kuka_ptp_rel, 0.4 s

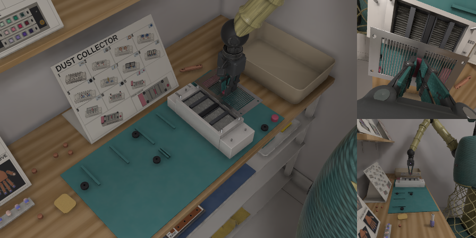R joints 143 17 10 119 -41 -31 130, 643 -234 139, 0 -1 -100, 100 -10 0, 12. Torso joints 643. Base. Camera 83 604 1124, 45 -47 -76, -73 -69 0

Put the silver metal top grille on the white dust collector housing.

PTP_REL {A1 -1.50, A2 -5.15, A3 4.88, A4 -1.88, A5 3.21, A6 -0.57, A7 3.56}
GRIP(0.5)
